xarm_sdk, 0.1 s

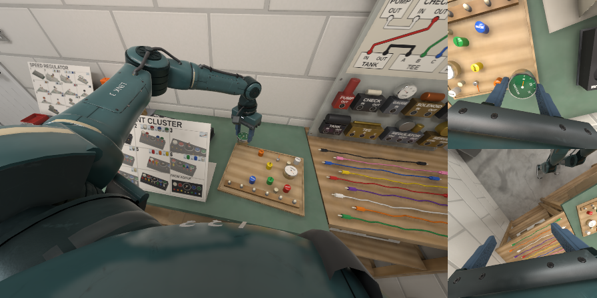R 314 -475 445, 0 0 -100, 0 100 0, 110. L 561 220 131, 0 -1 -100, 22 97 -1, 54. Base. Head 31 47. Camera 98 41 574, 58 35 -73, 52 -86 0
right.set_servo_cartesian([313.5, -474.8, 444.9, -179.9, 0.1, 180.0])
right.set_gripper_position(850)
left.set_servo_cartesian([561.0, 220.4, 131.4, -179.6, -0.1, 167.0])
left.set_gripper_position(417)
base.move(0.0, 0.0, 0.0)
head.move(31.0, 47.1)

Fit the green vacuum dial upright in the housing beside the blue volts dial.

right.set_servo_cartesian([313.5, -474.9, 445.4, -179.9, 0.1, 180.0])
left.set_servo_cartesian([575.0, 272.1, 137.4, -179.5, 0.0, 144.4])
left.set_gripper_position(342)
base.move(-0.1, 0.2, 0.0)
head.move(30.9, 47.0)
